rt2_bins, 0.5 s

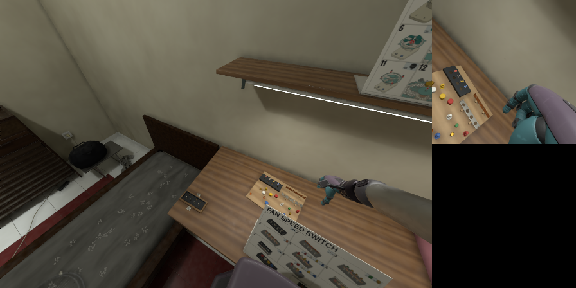R 511 -30 313, -1 -1 -100, 97 26 -1, 44, tips 15 4 125, 16 83 125, 6 43 74, -10 40 67, -21 39 59. Base. Camera 12 197 895, 62 38 -69, 52 -85 0

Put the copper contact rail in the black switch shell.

0 179 124 57 128 129 234 204 128 140 128 128 119 128 128 128 128 128 128 128 128 128 128 128 128 128
